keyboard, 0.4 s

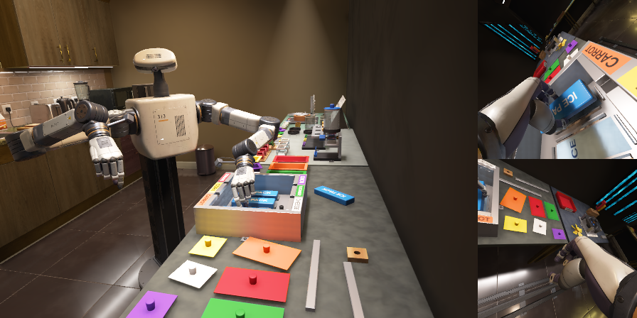R -373 289 845, 0 100 0, 59 0 -81, 13, tips 15 27 124, 15 67 125, 6 44 74, -10 40 66, -21 39 59. L -13 435 933, 12 94 -33, 25 29 92, 29, tips 15 -16 124, 15 -75 125, 6 -45 62, -10 -42 56, -22 -41 51. Base. Camera 1282, -2 27 96, 100 6 0

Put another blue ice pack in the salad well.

R> x1 L> f1 x15
